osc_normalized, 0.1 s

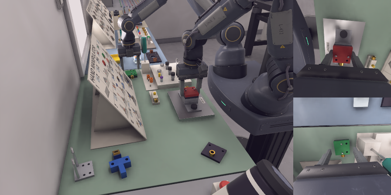R 545 -264 828, 0 0 -100, -100 -7 0, 71. L 327 46 844, 0 0 -100, 100 0 0, 56. Base. Camera 587 753 1323, -10 -82 -56, -99 14 -4

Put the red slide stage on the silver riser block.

[-0.001, -0.002, -0.027, 0.000, 0.000, 0.000, -0.28, 0.003, 0.001, -0.001, 0.000, 0.002, 0.006, 0.17, 0.000, 0.000, 0.000]
